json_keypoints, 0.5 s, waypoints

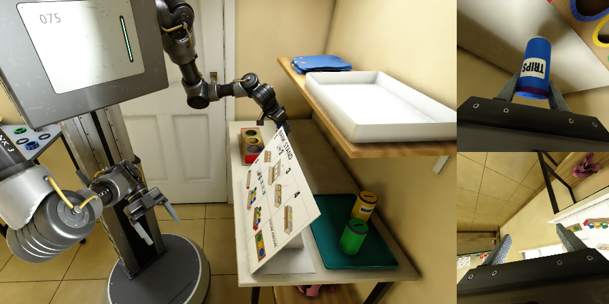R 278 -16 95, 77 5 -64, -7 100 0, 91. L 263 657 163, 25 50 -83, -94 35 -7, 55. Base. Camera 741 -204 700, -57 59 -57, 73 69 -1
{"right": {"points": [185.7, -23.0, 171.0, 281.7, -71.9, 94.4, 274.2, 39.0, 94.8]}, "left": {"points": [232.9, 597.8, 263.3, 227.8, 670.1, 160.6, 297.9, 644.2, 166.2]}, "base": [0.0, 0.0, 0.000]}

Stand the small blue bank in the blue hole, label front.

{"right": {"points": [185.8, -23.7, 171.2, 282.3, -71.8, 94.6, 273.8, 39.1, 95.0]}, "left": {"points": [141.8, 561.0, 256.0, 183.5, 632.0, 161.4, 225.0, 572.4, 162.9]}, "base": [-0.1, 0.0, 0.000]}
